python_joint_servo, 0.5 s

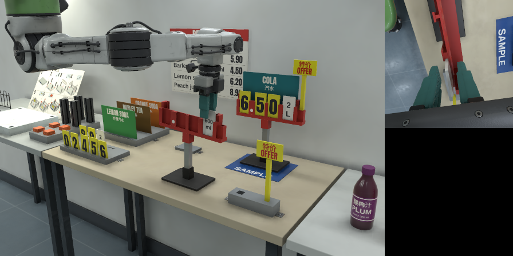R joints 90 94 -92 91 -83 88 -93, 697 -322 1083, 0 6 -100, 100 8 0, 28. Torso joints 490. Base. Camera -177 -1060 1389, 70 65 -30, 67 -74 -2
arm.servo_j([1.564, 1.632, -1.604, 1.591, -1.453, 1.539, -1.628])
arm.gripper.move(0.028)
torso.move(0.490)
base.move(0.000, 0.000, 0.000)

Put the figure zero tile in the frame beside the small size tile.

arm.servo_j([1.556, 1.712, -1.534, 1.596, -1.371, 1.606, -1.604])
